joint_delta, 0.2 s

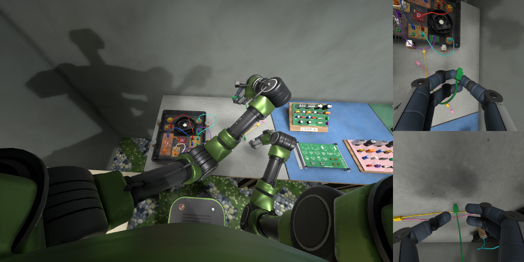R joints 23 -4 115 8 -70 -148, 505 -317 57, 24 41 -88, -72 69 12, 23, tips 0 -21 130, 12 19 131, -12 20 131. L joints -50 44 83 -53 -86 -155, 603 -164 316, 37 31 -87, 93 -7 37, 0, tips 0 9 146, 12 -11 145, -12 1 139. Torso joints 611. Base. Camera 101 1 802, 52 4 -85, 6 -100 0

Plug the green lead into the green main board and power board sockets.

R431539548363371600499t500499499i500500500m500500500 Lt500480491i500525486m500504497 B500500500
